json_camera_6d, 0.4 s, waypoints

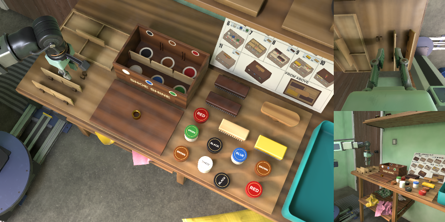R -319 -133 1256, 3 36 93, -46 84 -31, 26. Base. Camera 1236, -2 -36 -93
{"arm": {"position": [-0.319, -0.133, 1.256], "rotation": [0.890, 0.416, -0.187, -0.456, 0.836, -0.306], "gripper": 0.026}, "base": [0.000, 0.000, 0.000]}

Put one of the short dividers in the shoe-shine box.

{"arm": {"position": [-0.349, -0.122, 1.270], "rotation": [0.890, 0.418, -0.183, -0.456, 0.834, -0.311], "gripper": 0.026}, "base": [0.000, 0.000, 0.000]}
